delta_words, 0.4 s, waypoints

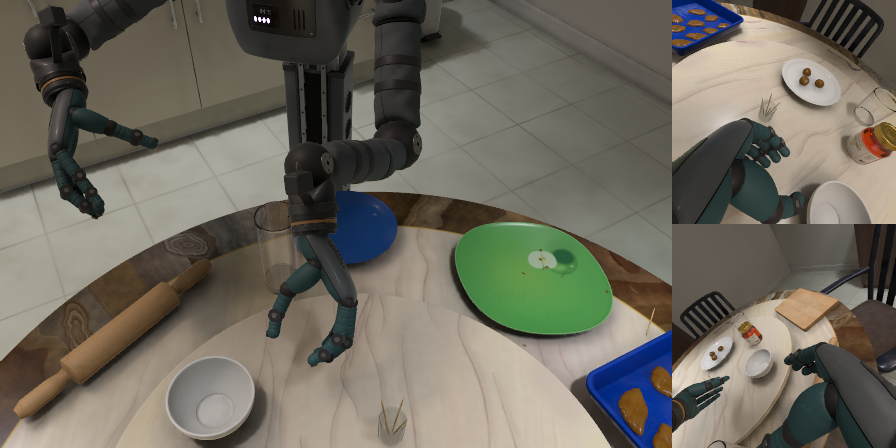R -285 505 606, 82 48 -31, -43 18 -88, 96, tips 15 -12 123, 21 106 124, 4 106 125, -13 107 122, -28 104 102. L -48 616 411, -52 61 -59, -85 -30 44, 45, tips 15 -17 124, 21 -77 125, 4 -78 125, -12 -78 122, -27 -80 109. Camera 745, 0 71 71, 100 0 0

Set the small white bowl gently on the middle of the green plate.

R down 1 tipaway 0 L left 39 down 1 near 49 cw 1 open 1t499501500i500500500m500500500r500500500l500500500
